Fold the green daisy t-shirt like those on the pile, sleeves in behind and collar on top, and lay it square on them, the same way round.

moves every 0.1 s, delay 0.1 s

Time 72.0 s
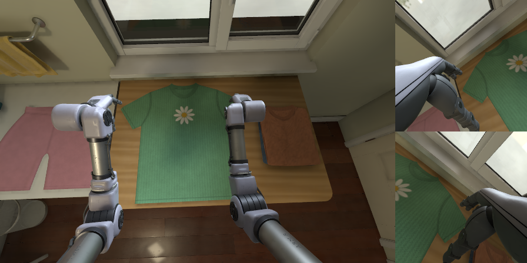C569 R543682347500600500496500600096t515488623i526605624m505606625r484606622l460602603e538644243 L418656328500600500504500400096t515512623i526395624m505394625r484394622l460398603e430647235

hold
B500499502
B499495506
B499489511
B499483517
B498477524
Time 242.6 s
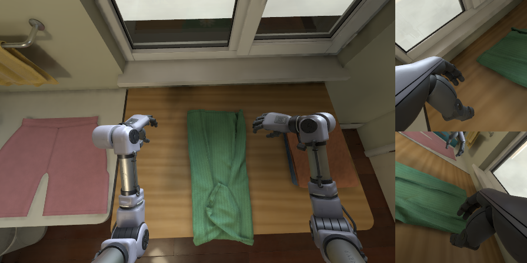C569 R570676318491599504409490540043t515518625i523576626m505576625r487576622l466577609e595642229 L449676317516599495474500403059t515490624i524416626m505416625r486416622l464416610e449652222

B538491502
B528494501
B517496500
hold
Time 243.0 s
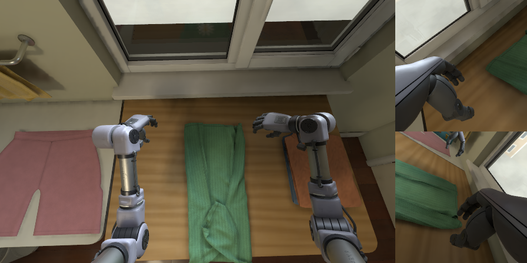C569 R570676318491599504409490540043t515518625i523576626m505576625r487576622l466577609e595642229 L449676318516599495474500403059t515490624i524416626m505416625r486416622l464416610e449652222

hold
hold
hold
hold
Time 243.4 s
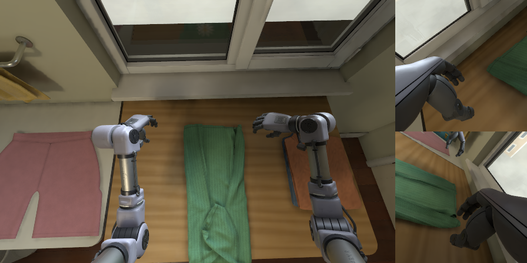C569 R570676318491599504409490540043t515518625i523576626m505576625r487576622l466577609e595642229 L449676317516599495474500403059t515490624i524416626m505416625r486416622l464416610e450652222

hold
R497503503500498499500
R494507507500496499500
R490511512500493498500
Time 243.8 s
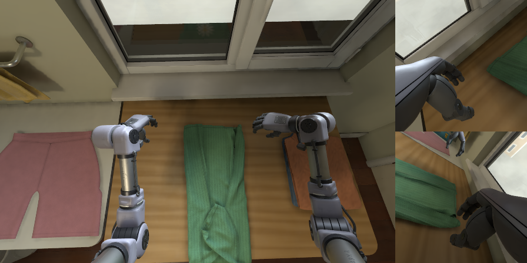C569 R569677318491600504409490539043t515518625i523576626m505576625r487576622l466577609e594643230 L449676317516599495474500403059t515490624i524416626m505416625r486416622l464416610e449652222

R488515513499491497500
R487516515499490497500
R487516515499490497500
R487516515499490497500
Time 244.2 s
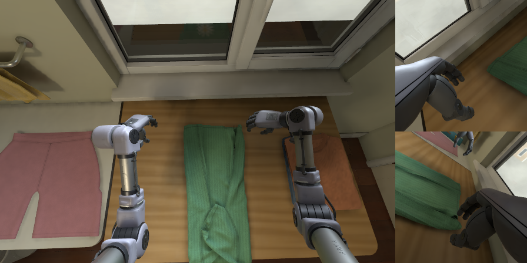C569 R565682322493600503405493530043t515518625i523576626m505576625r487576622l466577609e584644239 L449676317516599495474500403059t515490624i524416626m505416625r486416622l464416610e450652222

R486516515499490497500
R486516515500490497500
R487515515500491497500
R490512512500492498500
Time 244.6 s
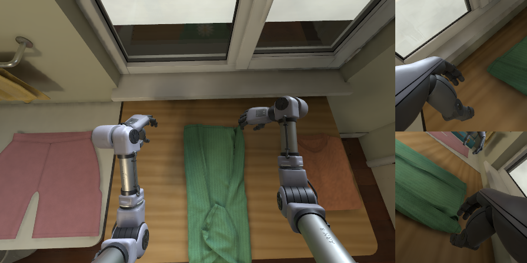C569 R559690330497600501401497514043t515518625i523576626m505576625r487576622l466577609e573642250 L449676317516599495474500403059t515490624i524416626m505416625r486416622l464416610e450652222

R492508508500494498500
R496504504
hold
hold
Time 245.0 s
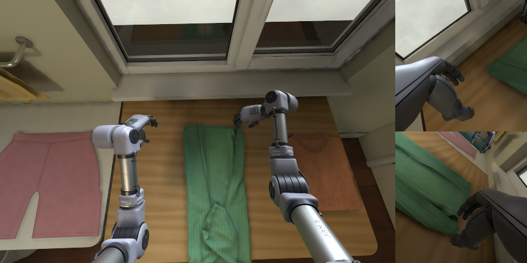C569 R556693333500600500400500505043t515518625i523576626m505576625r487576622l466577609e568638257 L449676317516599495474500403059t515490624i524416626m505416625r486416622l464416610e450652222

hold
R500503501500499500500t500501500i500499500m500499500r500499500l500499500
R498505502t500502500i500498500m500498500r500498500l500498500
R497508503499498500500t500505500m500499500l501497500
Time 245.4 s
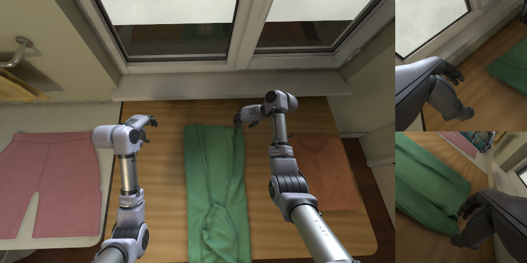C569 R556693333500600500400500505043t515518625i523576626m505576625r487576622l466577609e567638257 L449676317516599495474500403059t515490624i524416626m505416625r486416622l464416610e449652222

R496511504499497500500t500509498i500496499m500498499r500497500l501497500
R497511504500497500500t500501500i500499500m500499500
R497511502t500505499i500496499m500498500
R498512501500499500500t500497501i500500501
